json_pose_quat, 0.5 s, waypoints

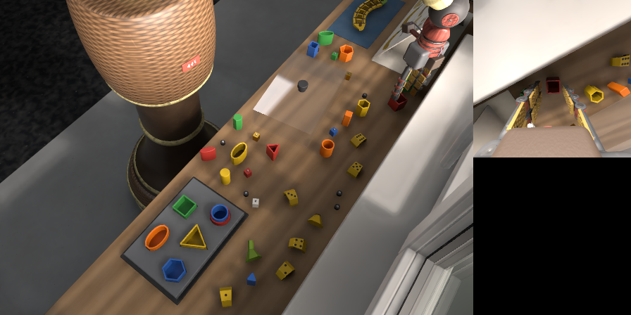R 632 437 829, 0 -1 -100, -27 -96 1, 48. Base. Camera 859 -409 1684, -39 34 -85, 68 74 -2
{"arm": {"position": [0.632, 0.437, 0.829], "rotation": [0.003, 0.991, -0.135, -0.001], "gripper": 0.048}, "base": [0.000, 0.000, 0.000]}

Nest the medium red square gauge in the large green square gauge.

{"arm": {"position": [0.631, 0.434, 0.830]}}
